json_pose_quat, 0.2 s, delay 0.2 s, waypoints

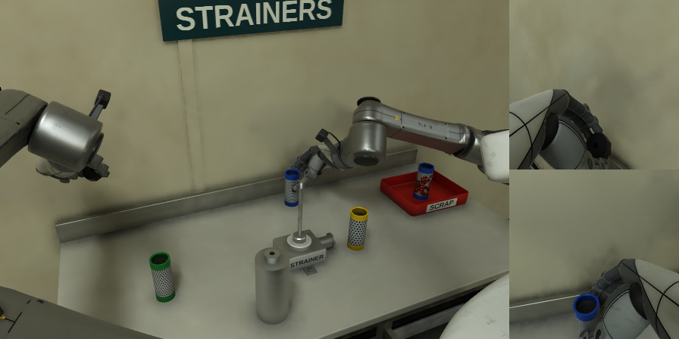R 697 -113 68, 35 53 -77, 84 -54 0, 45, tips 14 22 134, 25 83 135, 7 83 135, -11 44 71. L 719 345 218, 47 -48 -74, -72 -70 0, 32, tips 14 -25 134, 26 -73 135, 8 -73 135, -11 -47 60. Base. Camera -29 402 574, 77 -42 -47, -49 -87 -2
{"right": {"position": [0.697, -0.113, 0.068], "rotation": [0.160, -0.828, -0.450, -0.295], "gripper": 0.045, "thumb": [0.014, 0.022, 0.134], "index": [0.025, 0.083, 0.135], "middle": [0.007, 0.083, 0.135], "ring": [-0.011, 0.044, 0.071]}, "left": {"position": [0.719, 0.345, 0.218], "rotation": [0.140, 0.859, -0.362, 0.333], "gripper": 0.032, "thumb": [0.014, -0.025, 0.134], "index": [0.026, -0.073, 0.135], "middle": [0.008, -0.073, 0.135], "ring": [-0.011, -0.047, 0.060]}, "base": [0.000, 0.000, 0.000]}

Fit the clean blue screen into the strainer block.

{"right": {"position": [0.699, -0.108, 0.062], "rotation": [0.157, -0.829, -0.450, -0.294], "gripper": 0.049, "thumb": [0.013, 0.018, 0.134], "ring": [-0.011, 0.043, 0.071]}, "left": {"position": [0.719, 0.345, 0.219], "gripper": 0.017, "thumb": [0.012, -0.049, 0.127], "index": [0.024, -0.061, 0.131], "middle": [0.006, -0.062, 0.132]}, "base": [0.000, 0.000, 0.001]}
